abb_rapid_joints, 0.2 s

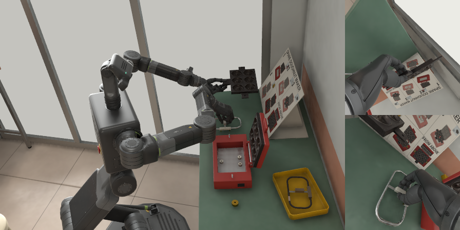R joints 88 -6 -94 68 47 -89 99, 560 94 36, 0 0 -100, 93 -37 0, 9, tips 15 34 124, 24 57 125, 6 58 125, -10 40 62, -21 40 56. L joints 88 63 -103 96 12 -13 -103, 655 298 125, 90 -35 24, -22 9 97, 4, tips 16 -41 124, 24 -59 125, 7 -60 125, -10 -43 56, -22 -42 50. Torso joints 236. Base. Camera -36 -1360 1372, 17 76 -62, 94 -31 -12
T_ROB_R: MoveAbsJ [87.7,-6.0,-94.4,68.5,47.4,-89.1,99.4], vmax, fine, tool0;
T_ROB_R: g_MoveTo 8.6;
T_ROB_R: Set_thumb [14.9,33.9,123.9];
T_ROB_R: Set_index [23.9,57.3,125.4];
T_ROB_R: Set_middle [5.6,57.9,124.8];
T_ROB_R: Set_ring [-9.7,40.3,61.8];
T_ROB_R: Set_little [-20.7,39.6,55.9];
T_ROB_L: MoveAbsJ [87.7,62.6,-103.1,96.0,12.4,-13.1,-103.4], vmax, fine, tool0;
T_ROB_L: g_MoveTo 4.0;
T_ROB_L: Set_thumb [16.3,-40.6,123.8];
T_ROB_L: Set_index [24.1,-59.1,124.7];
T_ROB_L: Set_middle [7.0,-60.2,124.5];
T_ROB_L: Set_ring [-10.2,-42.7,55.5];
T_ROB_L: Set_little [-21.9,-41.6,50.5];
Set_torso [235.7];
Set_base [0.0,0.0,0.0];

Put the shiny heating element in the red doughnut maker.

T_ROB_R: MoveAbsJ [89.2,-5.6,-93.0,69.5,48.3,-90.7,98.7], vmax, fine, tool0;
T_ROB_R: g_MoveTo 0.0;
T_ROB_R: Set_thumb [17.0,54.4,116.1];
T_ROB_R: Set_index [21.6,46.2,121.3];
T_ROB_R: Set_middle [5.2,48.4,120.1];
T_ROB_R: Set_ring [-9.7,40.3,58.8];
T_ROB_R: Set_little [-20.4,39.6,54.6];
T_ROB_L: MoveAbsJ [86.4,62.8,-101.5,96.0,11.1,-13.0,-102.8], vmax, fine, tool0;
T_ROB_L: g_MoveTo 0.0;
T_ROB_L: Set_thumb [26.8,-89.7,86.7];
T_ROB_L: Set_index [18.7,-31.1,109.8];
T_ROB_L: Set_middle [5.0,-35.5,110.4];
T_ROB_L: Set_ring [-10.3,-43.0,55.2];
T_ROB_L: Set_little [-21.1,-40.8,51.1];
Set_base [-0.1,0.0,0.0];
